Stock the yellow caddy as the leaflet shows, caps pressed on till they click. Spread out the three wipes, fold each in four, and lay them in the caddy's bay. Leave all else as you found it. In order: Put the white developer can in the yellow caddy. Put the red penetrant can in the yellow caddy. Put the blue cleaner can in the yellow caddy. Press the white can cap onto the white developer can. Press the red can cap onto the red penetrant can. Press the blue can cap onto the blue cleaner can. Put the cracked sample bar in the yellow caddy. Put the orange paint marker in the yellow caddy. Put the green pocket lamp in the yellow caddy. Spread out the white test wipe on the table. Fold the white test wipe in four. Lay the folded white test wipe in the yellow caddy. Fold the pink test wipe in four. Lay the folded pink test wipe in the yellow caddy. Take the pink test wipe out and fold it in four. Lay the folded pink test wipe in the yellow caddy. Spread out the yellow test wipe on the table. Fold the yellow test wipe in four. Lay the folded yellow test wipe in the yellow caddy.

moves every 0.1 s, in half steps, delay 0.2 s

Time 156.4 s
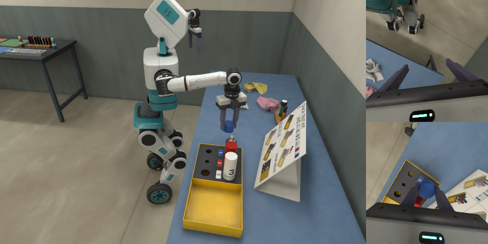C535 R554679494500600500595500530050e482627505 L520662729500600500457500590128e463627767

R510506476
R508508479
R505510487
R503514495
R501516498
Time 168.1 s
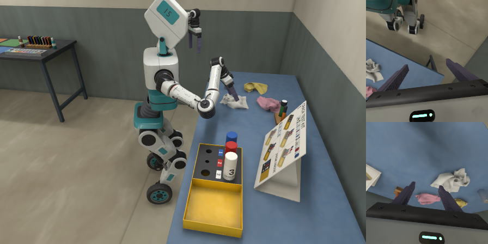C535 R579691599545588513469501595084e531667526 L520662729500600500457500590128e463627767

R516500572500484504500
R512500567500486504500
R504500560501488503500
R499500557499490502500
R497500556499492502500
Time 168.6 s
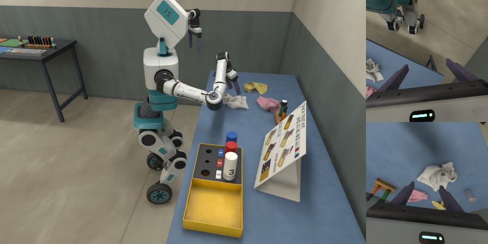C535 R582692618538591518457500590084e541665541 L520662729500600500457500590128e463628767

R496500555499492502500e519484543
R496502555498492503500e516472540
R496500555498492503500e516476544
R496502555498492503500e514486543
R496502555499492502500e513492549
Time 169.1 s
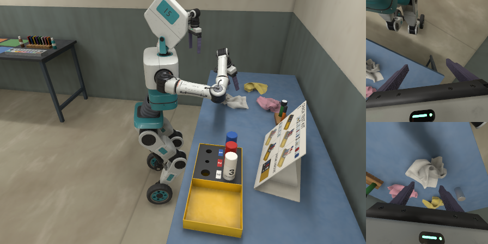C535 R581692634534592519450501587084e546660553 L520662729500600500457500590128e463627767

R496500555499492502500
R496500555501492503500
R496500555498492503500
R495500553498492503500
R494502554499492502500
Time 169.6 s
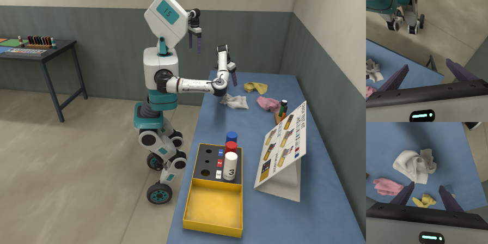C535 R580692649530594519443501582084e549658567 L520662729500600500457500590128e463627767

R496500555499492502500
R496500555498492503500
R497500554498492503500
R497502554499492502500
R496500555499492502500
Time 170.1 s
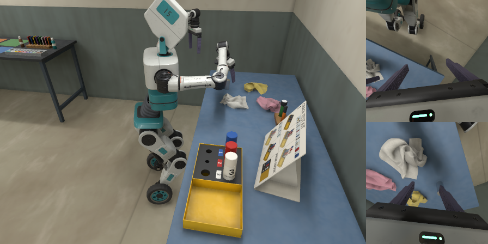C535 R579692664525595519437501578084e550655582 L520662729500600500457500590128e463627767

R496500555499494502500
R496500555499494502500
R496502551499492502500
R495500544499492502500
R498500531
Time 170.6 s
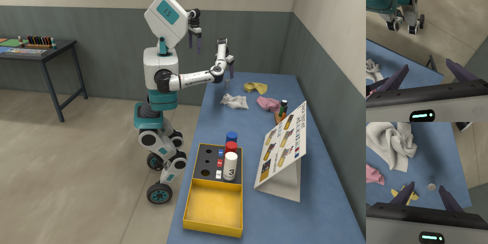C535 R577693679521596519432500573084e547652597 L520662729500600500457500590128e463627767

R499500518500498500500
R500500507
hold
hold
R501504503
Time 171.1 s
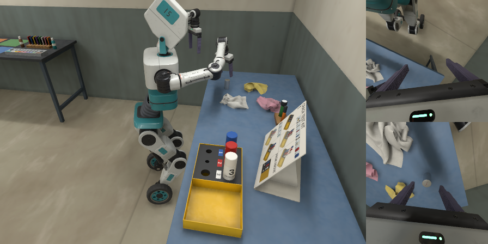C535 R577693684520596519430500572084e545651602 L520662729500600500457500590128e463627767

R501510503500500500497
R502516504
R506522506
R507526508
R507526508502500501495
R508526507
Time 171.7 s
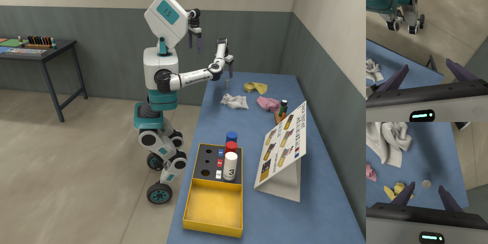C535 R578696685520596519430500572081e545653602 L520662729500600500457500590128e463627767

R508528507500500500496
R505526507
R506524506500500500495
R506522506
R504520505500500500495
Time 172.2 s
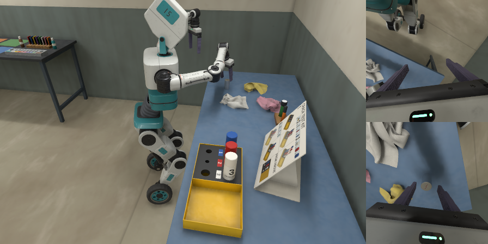C535 R580704687519596519430500572066e544657604 L520662729500600500457500590128e463627767

R504520505
R504520505501500498495
R502518504
R503516502500500500500
R503510502
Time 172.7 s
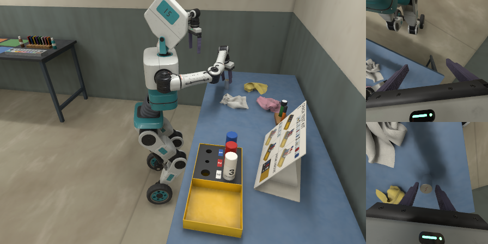C535 R581710688520596520430500572057e544660605 L520662729500600500457500590128e463627767

R502506501
hold
hold
hold
R500500500500500500460
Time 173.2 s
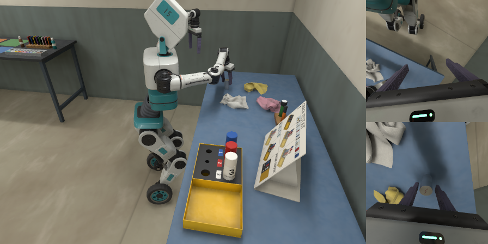C535 R581712688520596519430500572057e544660605 L520662729500600500457500590128e463627767

R500500500500500500460
R500500500500500500460
R500500500500500500460
R499500502500500500490
R499500502500500500490
R500500500500500500490
R500500500
hold
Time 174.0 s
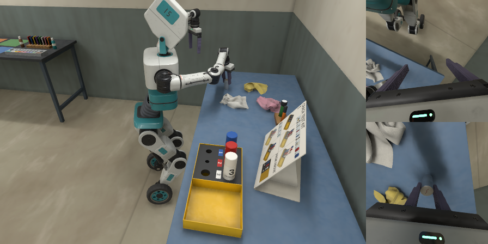C535 R581712688520596519430500572039e544660605 L520662729500600500457500590128e463627767

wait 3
R500494500
R500488500
R500478500
R500470500
R500464500
R500464500
R499466495
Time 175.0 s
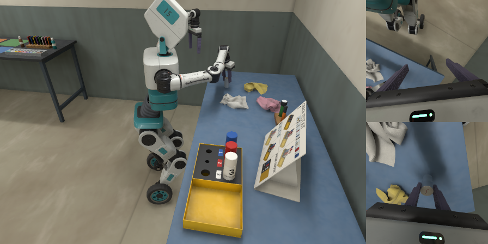C535 R581706688519596519430500572039e544657606 L520662729500600500457500590128e463627767

R498472487500502500500
R498478471501504498500
R497484457501506498500
R497492442501508498500
R496496435501508498500e518516434
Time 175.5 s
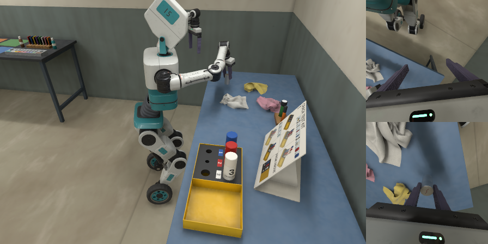C535 R581699683521596519432500574039e546654600 L520662729500600500457500590128e463627767

R497496433501508498500e514520436
R495496432500510500500e510514439
R495496432500510500500e508508435
R496496431501510498500
R496498431501510498500
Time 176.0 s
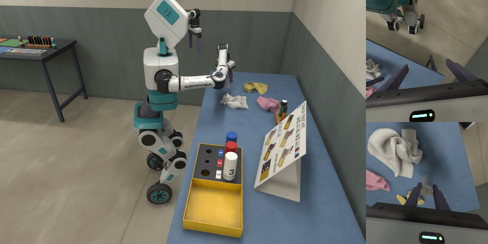C535 R580698664525595519439500579039e550658582 L520662729500600500457500590128e463628767

R497498433500508500500
R496496435500508500500
R496496435501510498500
R494496434501508498500
R495496432501508498500
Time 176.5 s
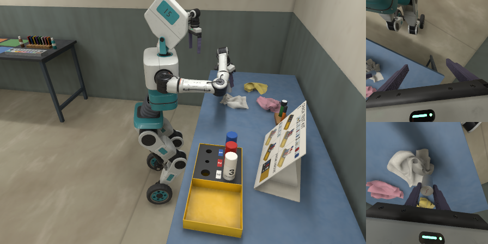C535 R579698646529594518446500584039e549660564 L520662729500600500457500590128e463628767

R495496432501510498500
R495496432501510498500
R496496431501510498500
R496496431501510498500
R495498432501510498500
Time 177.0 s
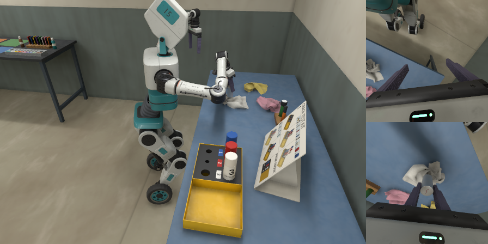C535 R578697627532593517454500589039e544662547 L520662729500600500457500590128e463628767

R493498433500510500500
R490496434500512500500
R485498434498514499500
R480500435498516499500
R480498435500518500500
